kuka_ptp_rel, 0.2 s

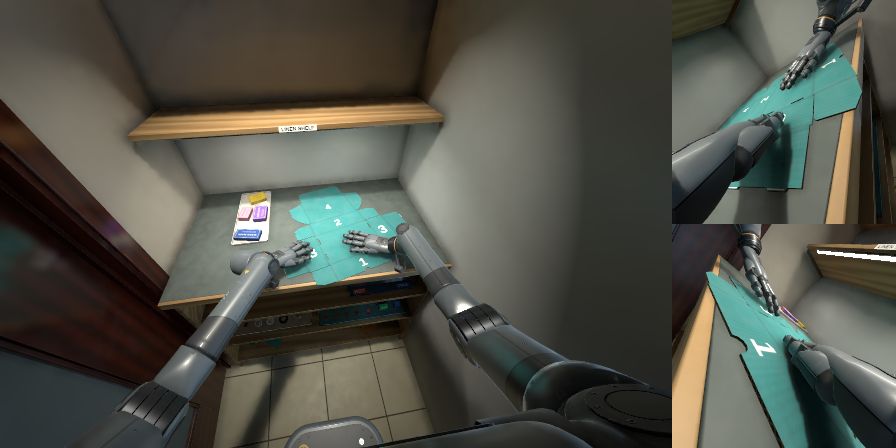R joints 29 19 -8 53 78 -51 -77, 664 -198 806, 24 24 -94, 55 76 34, 30, tips 58 103 74, 34 144 95, 6 155 100, -22 144 97. L joints 20 16 -27 78 40 -46 -22, 619 84 823, 9 -11 -99, -73 67 -14, 31, tips 57 -103 74, 33 -144 95, 6 -157 95, -22 -146 95. Torso joints 766. Base. Camera 132 -13 1524, 71 -9 -70, -13 -99 0

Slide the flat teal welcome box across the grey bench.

R: PTP_REL {A1 -5.40, A2 -0.86, A3 -1.08, A4 8.03, A5 -2.68, A6 1.36, A7 4.46}
R: GRIP(26.8)
R: SET_middle({middle_x 0.0, middle_y -1.2, middle_z 0.6})
L: PTP_REL {A1 -2.32, A2 3.01, A3 0.76, A4 3.24, A5 3.80, A6 -1.04, A7 -3.31}
L: GRIP(29.1)
L: SET_middle({middle_x 0.0, middle_y 1.7, middle_z 3.2})
